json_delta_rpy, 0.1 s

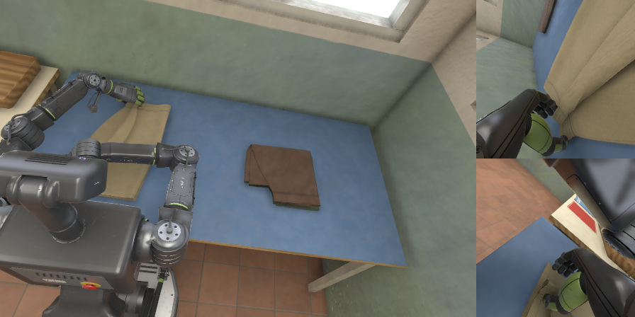R 272 186 27, 0 4 -100, -3 100 4, 48, tips 15 15 124, 21 78 125, 4 79 126, -12 79 122, -28 81 109. L 698 76 29, 50 -4 -86, 0 100 -4, 48, tips 15 -15 124, 21 -78 125, 4 -78 125, -12 -78 122, -28 -81 109. Base. Camera -197 -277 983, 58 -11 -81, 6 -98 18

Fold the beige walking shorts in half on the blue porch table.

{"right": {"position": {"x": 0.2, "y": 4.7, "z": 0.4}, "rotation": {"roll": 1.2, "pitch": 0.0, "yaw": 0.0}, "grip": 0.50}, "left": {"position": {"x": 0.3, "y": 5.9, "z": 0.0}, "rotation": {"roll": 0.7, "pitch": 0.1, "yaw": 0.0}}}
